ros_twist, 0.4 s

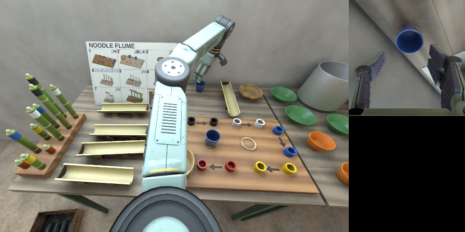R 883 -251 96, 17 17 -97, -70 71 0, 76. Base. Head -8 48. Camera 234 -11 518, 66 -9 -74, -14 -99 0

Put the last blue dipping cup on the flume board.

twist: {linear: {x: -0.009, y: 0.003, z: -0.088}, angular: {x: 0.00, y: 0.00, z: 0.00}}
gripper: {position: 0.076}
cmd_vel: {linear: {x: 0.000, y: 0.000}, angular: {z: 0.000}}
head: {pan: 0.00, tilt: 0.00}
